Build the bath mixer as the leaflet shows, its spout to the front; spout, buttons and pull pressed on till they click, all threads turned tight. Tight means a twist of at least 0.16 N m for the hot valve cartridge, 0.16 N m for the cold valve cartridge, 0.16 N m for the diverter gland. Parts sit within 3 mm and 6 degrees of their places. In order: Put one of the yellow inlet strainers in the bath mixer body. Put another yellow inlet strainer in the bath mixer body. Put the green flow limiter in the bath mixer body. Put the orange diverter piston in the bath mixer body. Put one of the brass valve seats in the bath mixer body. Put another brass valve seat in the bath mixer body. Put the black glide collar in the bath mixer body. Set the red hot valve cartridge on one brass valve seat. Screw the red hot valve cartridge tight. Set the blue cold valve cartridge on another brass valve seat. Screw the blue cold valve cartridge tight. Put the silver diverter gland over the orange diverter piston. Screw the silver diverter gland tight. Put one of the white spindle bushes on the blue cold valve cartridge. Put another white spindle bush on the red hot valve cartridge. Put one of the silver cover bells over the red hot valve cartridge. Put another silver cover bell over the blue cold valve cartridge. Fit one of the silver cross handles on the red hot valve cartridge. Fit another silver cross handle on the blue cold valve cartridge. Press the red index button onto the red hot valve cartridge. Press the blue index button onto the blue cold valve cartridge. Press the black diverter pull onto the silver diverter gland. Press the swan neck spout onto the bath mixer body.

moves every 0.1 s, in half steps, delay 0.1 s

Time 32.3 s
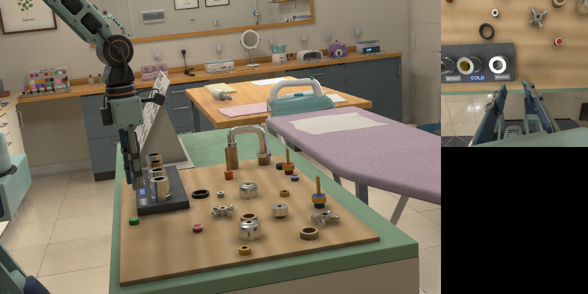C514 R441586529500600501546501411043e388450504

R489548460498472501500
R493542474499478498500
R497530490499486498500
R498520497
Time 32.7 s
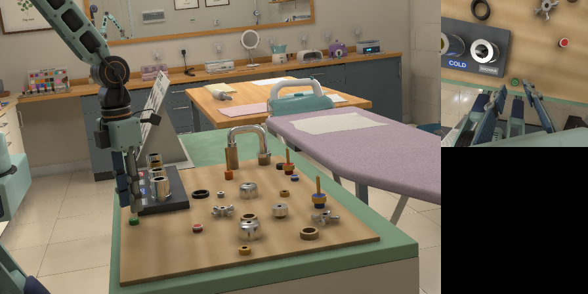C514 R440595522500600501560501420043e394454499

R500512500
hold
hold
hold
hold
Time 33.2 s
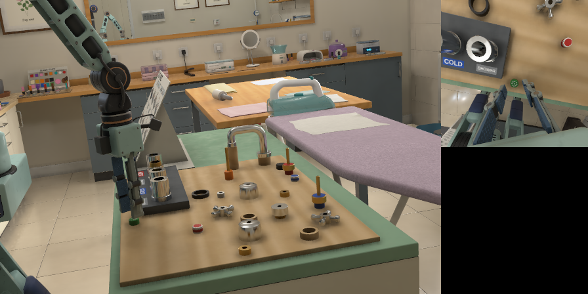C514 R440596522500600500561500420043e396454499

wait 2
R503508501
R504516503
R504522503
R501520502
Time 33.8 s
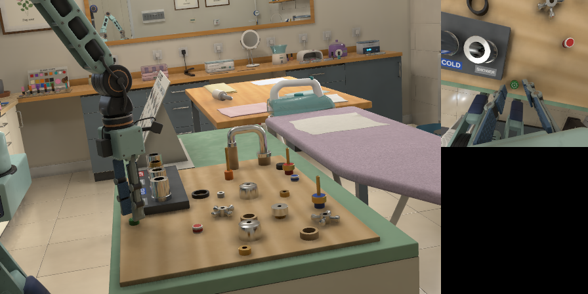C514 R440599523500600500561500420043e399456498

hold
R500502500
hold
R500500500500500500471
hold
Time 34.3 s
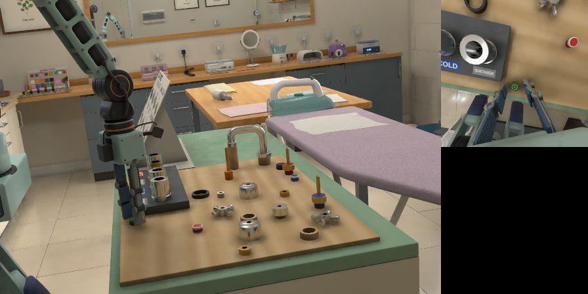C514 R440601523500600500561500420043e400456498

hold
hold
hold
hold
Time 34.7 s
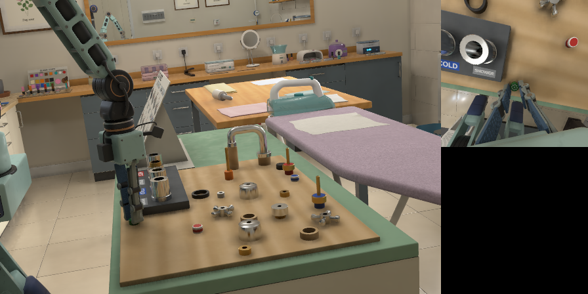C514 R440601523500600500561500420022e400456498

hold
R500500500500500500490
hold
hold
hold
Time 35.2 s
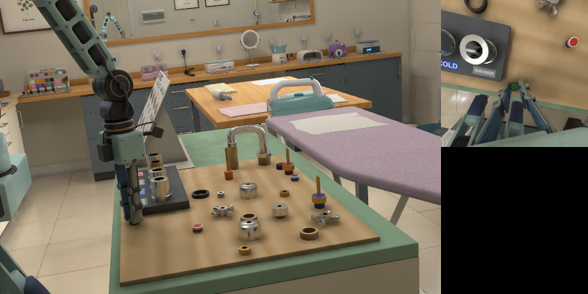C514 R440601523500600500561500420021e400456498

hold
R501478502
R503454510
R504432532e451474518
R507426558500502500500e455476530
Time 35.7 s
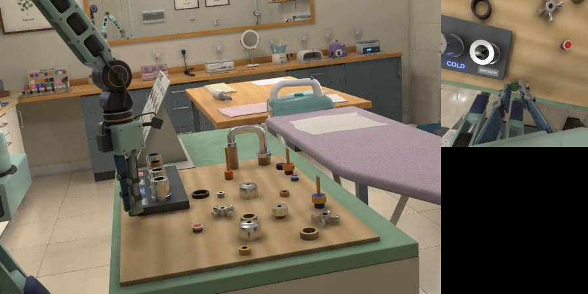C514 R441592526500600500560500420021e393453501

R510432579
R511446593501502502500
R513462601
R513470605
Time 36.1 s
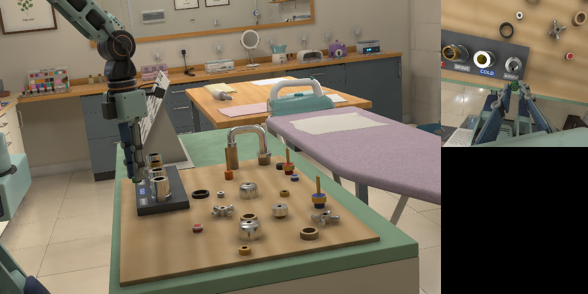C514 R443580544500600499559499419021e390450509

R512478608503502501500
R512486608
R513494610502502499500
R513500605502502499500e563528531
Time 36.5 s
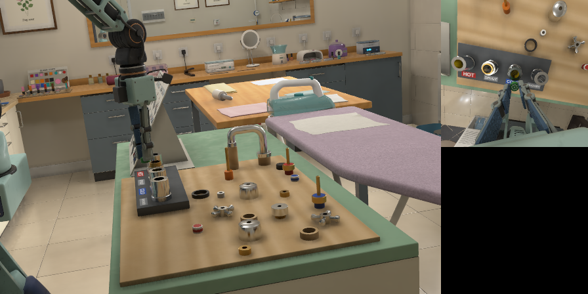C514 R446576567500600499558500419021e400453515

R510508588
R508514567502502499500
R504516544
R503514521
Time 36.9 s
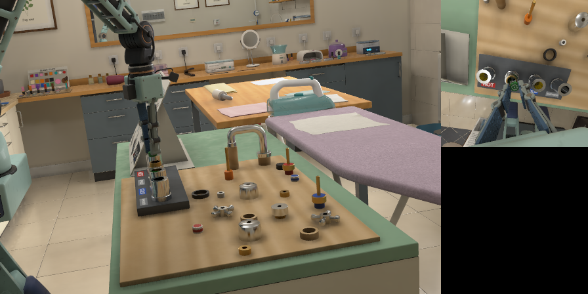C514 R447579583500600499557500418021e410458522

R501508506
hold
hold
R500500500
hold
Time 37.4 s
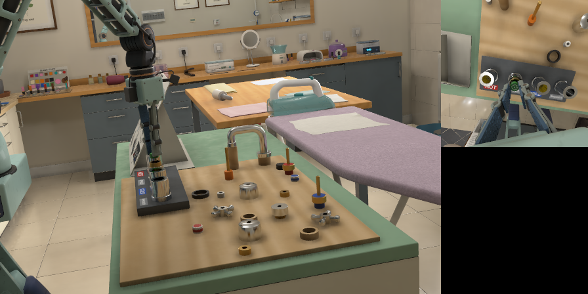C514 R447580584500600500557500418021e411458522

hold
R501508497
R501516497
R501520497
R499518498
hold
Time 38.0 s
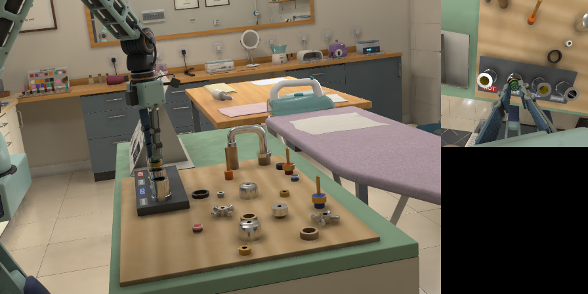C514 R448583583500600500557500418021e413460523

R500502500
hold
hold
R500500500500500500513
hold
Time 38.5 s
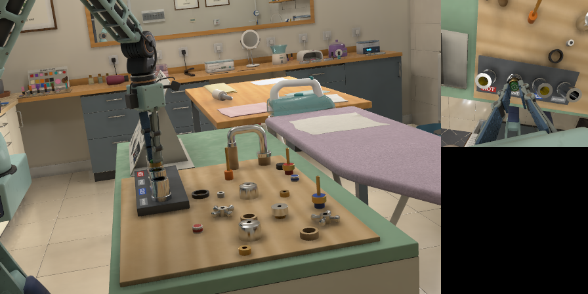C514 R447584583500600500557500418021e413460523

hold
hold
hold
hold
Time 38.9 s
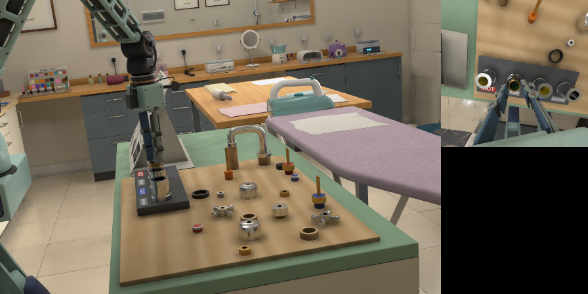C514 R447584583500600500557500418035e413460523

hold
hold
R512482500500500500493
R529466502500502500500
R562464504500504500500
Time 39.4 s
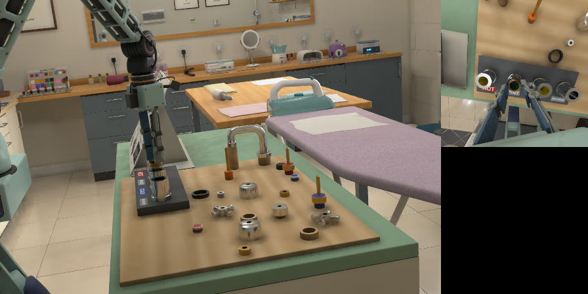C514 R449581583500600500557500418032e412459522

R591474507500506500500
R609482506500506500500e557544500
R609490506500504500500
R609496506500506500500
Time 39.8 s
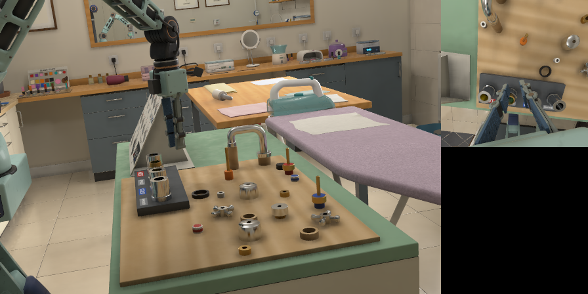C514 R469576585500600500554500416028e423468522

R605500508499506498500
R591504507499504498500
R571506504501504497500
R547508501
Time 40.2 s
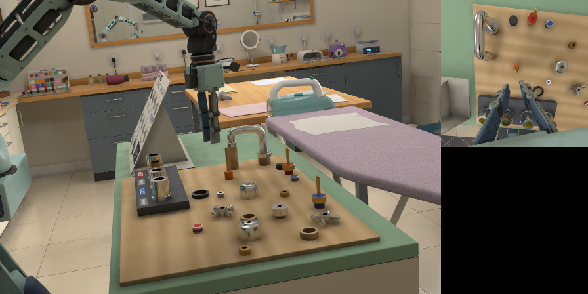C514 R490576586499600500551500414028e433479527

R526508501
R511506503
hold
R500500500
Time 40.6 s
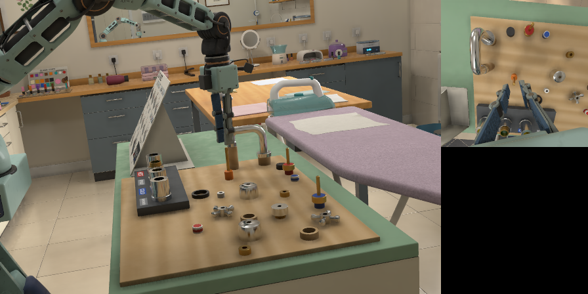C514 R495578586500600500550500413028e435481528

hold
hold
hold
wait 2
R501520502
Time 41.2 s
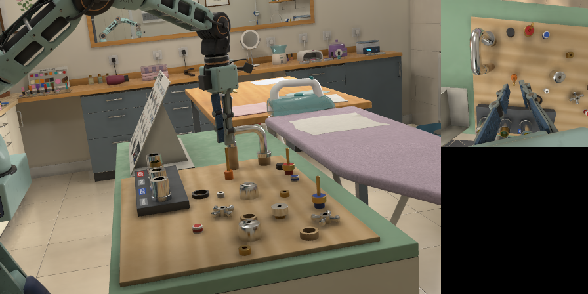C514 R495578586500600500550500413028e435481528

R501540502
R498550501e518524499
R498546501
R500536500
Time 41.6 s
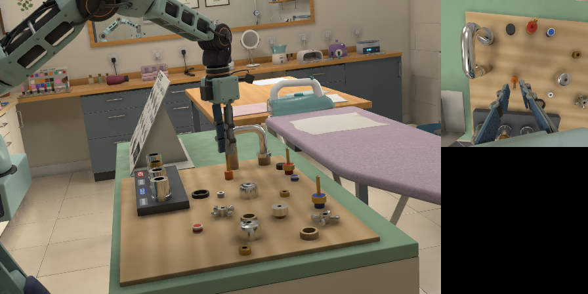C514 R495587587500600500550500413028e438485528

R500522500
R500510500
hold
hold
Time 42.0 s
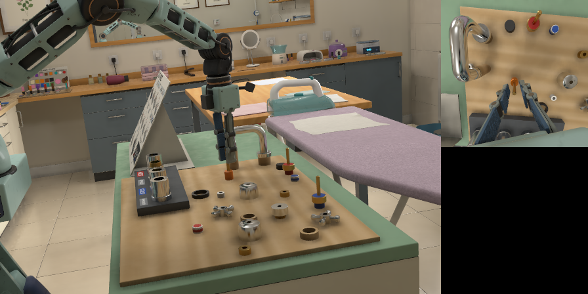C514 R495590587500600500550500413028e438486528

R500500500500500500472
hold
hold
hold
hold
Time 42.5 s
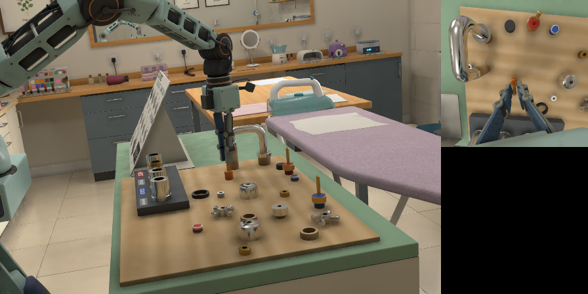C514 R495590587500600500550500413007e438486528

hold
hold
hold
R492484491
